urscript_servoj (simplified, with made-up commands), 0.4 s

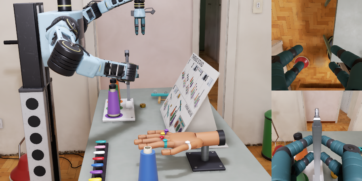R joints 34 80 -64 130 155 -36 -11, 323 -74 182, 1 98 -22, 100 -1 1, 7, tips 19 -11 130, 19 12 130, -19 12 131, -19 -11 131. L joints 139 79 -118 101 -78 108 -68, 408 420 311, 0 0 -100, 0 -100 0, 50, tips 19 33 131, 19 -33 131, -19 -33 131, -19 33 131. Torso joints 674. Base. Camera 307 -1563 510, 3 96 -27, 100 -4 -3
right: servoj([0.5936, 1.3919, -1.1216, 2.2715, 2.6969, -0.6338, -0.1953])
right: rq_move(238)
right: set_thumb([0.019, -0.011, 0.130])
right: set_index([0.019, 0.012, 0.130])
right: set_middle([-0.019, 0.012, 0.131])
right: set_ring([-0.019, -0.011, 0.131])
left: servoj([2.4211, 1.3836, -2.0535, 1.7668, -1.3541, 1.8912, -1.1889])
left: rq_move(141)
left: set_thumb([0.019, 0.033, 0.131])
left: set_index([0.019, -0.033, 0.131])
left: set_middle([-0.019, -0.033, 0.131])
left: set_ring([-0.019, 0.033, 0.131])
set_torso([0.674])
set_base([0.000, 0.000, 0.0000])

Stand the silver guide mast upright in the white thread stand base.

right: servoj([0.5762, 1.3897, -1.1192, 2.2682, 2.7003, -0.6249, -0.2477])
right: rq_move(255)
right: set_thumb([0.019, 0.008, 0.120])
right: set_index([0.018, -0.018, 0.111])
right: set_middle([-0.020, -0.020, 0.110])
right: set_ring([-0.020, 0.021, 0.110])
left: set_ring([-0.019, 0.032, 0.131])
